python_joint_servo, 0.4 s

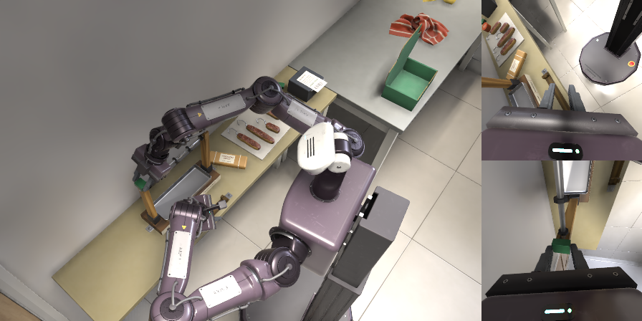R joints 116 -5 -93 61 -69 17 81, 569 176 1092, 29 38 -88, -96 16 -24, 36. L joints 122 61 -121 131 -46 27 -155, 354 87 953, -11 -56 -82, -62 68 -38, 26. Torso joints 664. Base. Camera -26 623 2230, 27 -49 -83, -86 -51 2
right.servo_j([2.018, -0.088, -1.626, 1.070, -1.206, 0.290, 1.414])
right.gripper.move(0.036)
left.servo_j([2.134, 1.061, -2.110, 2.294, -0.811, 0.463, -2.713])
left.gripper.move(0.026)
torso.move(0.664)
base.move(0.000, 0.000, 0.000)

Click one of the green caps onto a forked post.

right.servo_j([2.018, -0.067, -1.649, 1.119, -1.179, 0.289, 1.444])
right.gripper.move(0.000)
left.servo_j([2.132, 1.061, -2.110, 2.293, -0.810, 0.462, -2.714])
